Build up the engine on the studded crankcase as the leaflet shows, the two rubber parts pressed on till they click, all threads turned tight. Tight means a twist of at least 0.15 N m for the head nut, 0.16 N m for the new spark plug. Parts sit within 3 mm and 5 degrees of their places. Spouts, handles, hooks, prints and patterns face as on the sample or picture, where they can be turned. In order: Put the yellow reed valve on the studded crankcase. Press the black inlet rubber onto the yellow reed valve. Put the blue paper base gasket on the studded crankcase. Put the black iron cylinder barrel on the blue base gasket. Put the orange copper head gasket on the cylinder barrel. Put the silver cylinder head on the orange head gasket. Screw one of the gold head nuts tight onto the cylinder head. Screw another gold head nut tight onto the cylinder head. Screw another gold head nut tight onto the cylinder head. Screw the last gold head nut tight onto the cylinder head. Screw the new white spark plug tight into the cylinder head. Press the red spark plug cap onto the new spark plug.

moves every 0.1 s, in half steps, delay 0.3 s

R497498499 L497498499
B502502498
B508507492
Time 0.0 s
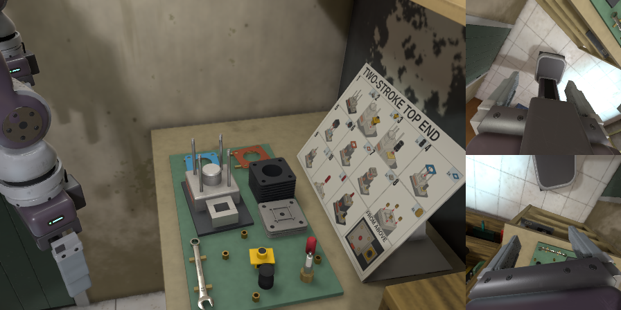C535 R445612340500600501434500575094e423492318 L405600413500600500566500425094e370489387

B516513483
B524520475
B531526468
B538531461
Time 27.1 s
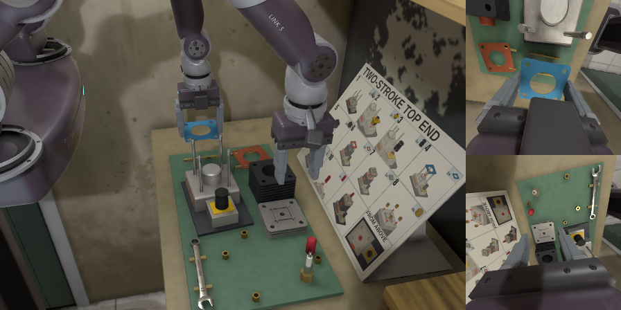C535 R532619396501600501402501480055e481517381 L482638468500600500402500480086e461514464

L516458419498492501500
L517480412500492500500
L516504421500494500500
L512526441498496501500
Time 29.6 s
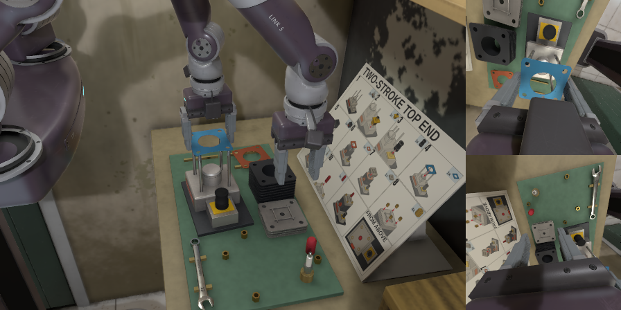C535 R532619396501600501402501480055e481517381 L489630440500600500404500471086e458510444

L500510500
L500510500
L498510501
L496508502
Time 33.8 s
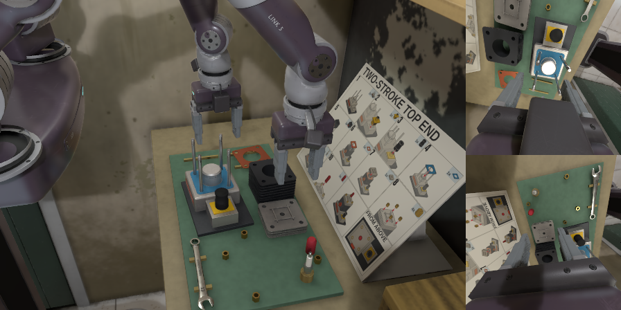C535 R532619396501600501402501480055e481517381 L496624440501600500404501471061e458509445

L560576503
L538592501
L520592502
L507574501
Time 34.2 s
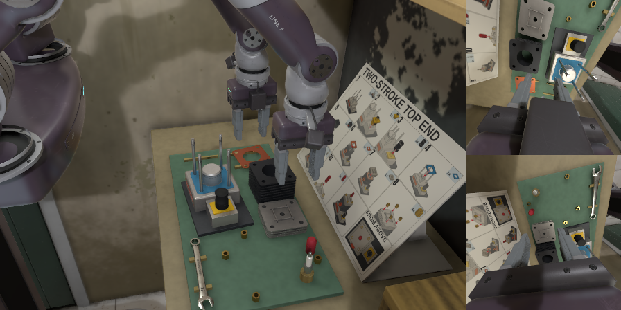C535 R533619396501600501402501480055e481517381 L513628442499600500404499473046e466516446

L500552500501502497497
L498532501
L498520501499500498500
hold
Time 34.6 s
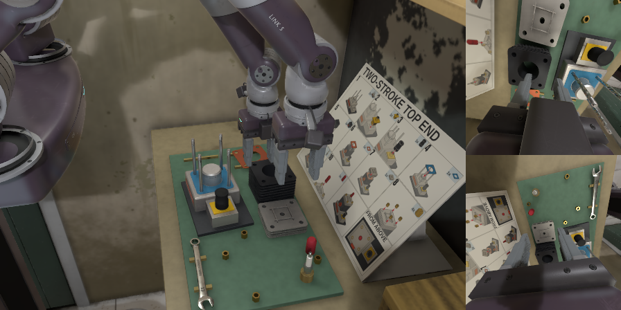C535 R532619396501600501402501480055e481517381 L518645442499600501404499473046e473533446

L498502501
hold
hold
hold
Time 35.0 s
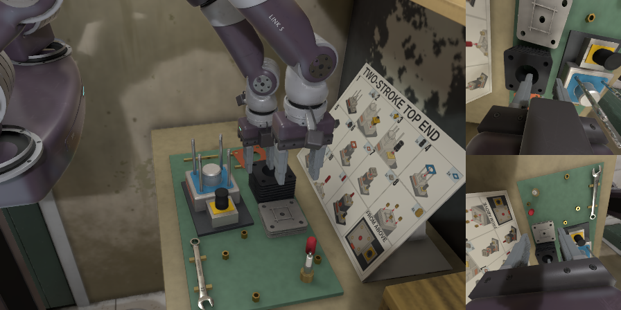C535 R532619396501600501402501480055e481517381 L518649442500600500404500473043e474537446

hold
L498506501
L498514501
L498522501
L498526501
L500528500
L497528499
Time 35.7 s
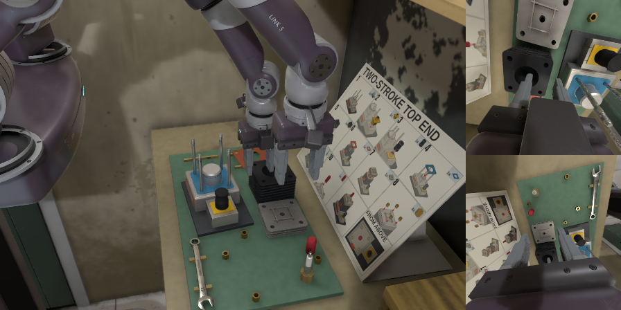C535 R532619396501600501402501480055e481517381 L518651442500600500404500473043e475538446

L497522499
L496516502
hold
L498500501500500500460
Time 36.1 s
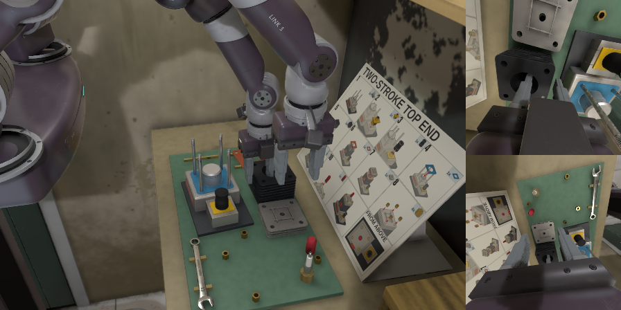C535 R532619396501600501402501480055e481517381 L518657442500600500404500473043e476544446

L500498500500500500460
L497498499500500500463
hold
L499496498
